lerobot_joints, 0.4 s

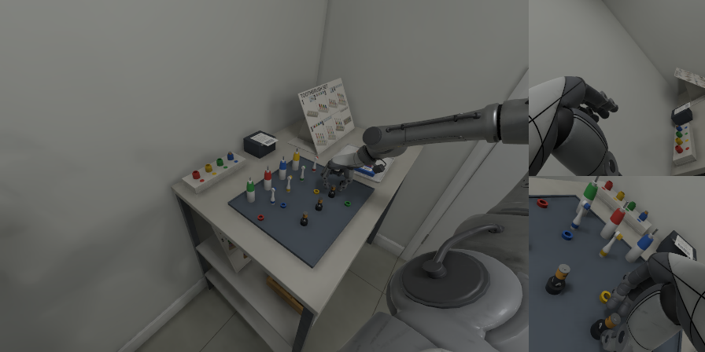R joints 46 109 -71 108 130 -26 -40, 493 -574 55, 3 3 -100, 88 47 5, 26, tips 15 30 134, 26 72 136, 7 71 136, -11 44 71. L joints 42 31 23 133 79 -93 4, 561 224 370, 42 -51 -75, -44 61 -66, 104, tips 9 10 133, 25 -112 135, 6 -113 135, -11 -113 131. Torso joints 677. Base. Head -32 37. Camera 128 -48 550, 67 -42 -61, -53 -85 0
{"right_j1.pos": 45.7, "right_j2.pos": 108.6, "right_j3.pos": -71.4, "right_j4.pos": 108.0, "right_j5.pos": 129.8, "right_j6.pos": -25.7, "right_j7.pos": -40.1, "right_grip.pos": 25, "right_thumb_x.pos": 15.1, "right_thumb_y.pos": 29.6, "right_thumb_z.pos": 134.1, "right_index_x.pos": 25.9, "right_index_y.pos": 71.6, "right_index_z.pos": 136.0, "right_middle_x.pos": 6.9, "right_middle_y.pos": 71.3, "right_middle_z.pos": 135.9, "right_ring_x.pos": -10.6, "right_ring_y.pos": 43.7, "right_ring_z.pos": 70.9, "left_j1.pos": 42.3, "left_j2.pos": 31.2, "left_j3.pos": 23.5, "left_j4.pos": 132.7, "left_j5.pos": 79.5, "left_j6.pos": -93.2, "left_j7.pos": 3.8, "left_grip.pos": 100, "left_thumb_x.pos": 8.8, "left_thumb_y.pos": 10.0, "left_thumb_z.pos": 133.1, "left_index_x.pos": 24.9, "left_index_y.pos": -112.4, "left_index_z.pos": 134.9, "left_middle_x.pos": 6.5, "left_middle_y.pos": -112.6, "left_middle_z.pos": 135.3, "left_ring_x.pos": -11.4, "left_ring_y.pos": -113.2, "left_ring_z.pos": 131.3, "t1.pos": 677.1, "forward.pos": 0.0, "left.pos": 0.0, "turn_left.pos": 0.0, "pan.pos": -32.1, "tilt.pos": 37.1}

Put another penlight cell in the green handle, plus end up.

{"right_j1.pos": 45.6, "right_j2.pos": 108.6, "right_j3.pos": -71.4, "right_j4.pos": 108.0, "right_j5.pos": 129.9, "right_j6.pos": -25.6, "right_j7.pos": -40.2, "right_grip.pos": 15, "right_thumb_x.pos": 16.1, "right_thumb_y.pos": 33.6, "right_thumb_z.pos": 134.1, "right_index_x.pos": 25.9, "right_index_y.pos": 64.6, "right_index_z.pos": 135.0, "right_middle_x.pos": 6.9, "right_middle_y.pos": 65.4, "right_middle_z.pos": 134.9, "right_ring_x.pos": -10.6, "right_ring_y.pos": 43.6, "right_ring_z.pos": 70.3, "left_j1.pos": 42.3, "left_j2.pos": 31.2, "left_j3.pos": 23.4, "left_j4.pos": 132.7, "left_j5.pos": 79.5, "left_j6.pos": -93.2, "left_j7.pos": 3.8, "left_grip.pos": 100, "left_thumb_x.pos": 8.8, "left_thumb_y.pos": 9.9, "left_thumb_z.pos": 133.1, "left_index_x.pos": 24.9, "left_index_y.pos": -112.5, "left_index_z.pos": 134.8, "left_middle_x.pos": 6.5, "left_middle_y.pos": -112.6, "left_middle_z.pos": 135.3, "left_ring_x.pos": -11.4, "left_ring_y.pos": -113.3, "left_ring_z.pos": 131.3, "t1.pos": 677.1, "forward.pos": 0.0, "left.pos": 0.0, "turn_left.pos": 0.0, "pan.pos": -32.0, "tilt.pos": 37.1}
